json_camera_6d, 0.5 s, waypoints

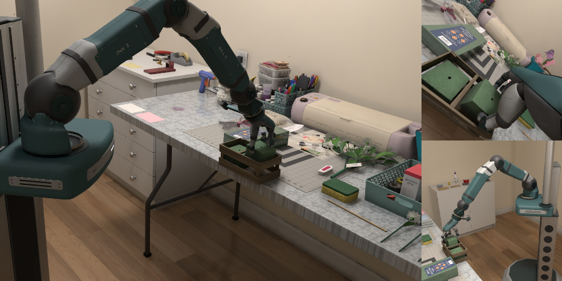R 161 28 1485, -5 94 35, 77 -19 61, 39, tips 15 10 120, 15 82 118, 6 45 64. Camera 655, 5 -93 -37
{"arm": {"position": [0.161, 0.028, 1.485], "rotation": [-0.637, -0.295, 0.712, 0.770, -0.189, 0.610], "gripper": 0.039, "thumb": [0.015, 0.010, 0.120], "index": [0.015, 0.082, 0.118], "middle": [0.006, 0.045, 0.064]}}

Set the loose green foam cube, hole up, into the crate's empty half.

{"arm": {"position": [0.160, 0.029, 1.486], "rotation": [-0.637, -0.295, 0.712, 0.770, -0.191, 0.609], "gripper": 0.041, "thumb": [0.015, 0.008, 0.124], "index": [0.015, 0.085, 0.123], "middle": [0.006, 0.045, 0.064]}}
